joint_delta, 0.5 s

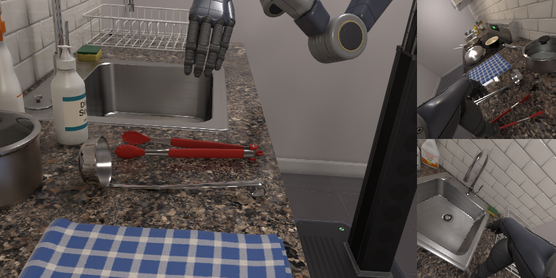R joints 10 55 -40 106 18 -116 40, 499 -75 1160, 0 0 -100, 100 0 0, 96, tips 15 -12 123, 21 106 124, 4 106 125, -13 107 122, -28 104 102. L joints 38 54 -27 72 -14 -103 70, 553 505 1094, 14 4 -99, 0 -100 -4, 68, tips 15 -6 125, 21 -88 125, 4 -88 125, -12 -89 122, -27 -89 109. Torso joints 695. Camera 528 1230 1284, -1 -91 -42, -100 -1 7

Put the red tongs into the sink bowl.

R499506502498504496501500 L502505496500505496501500t500500500i500500500m500500500r500500500l500498500 T469
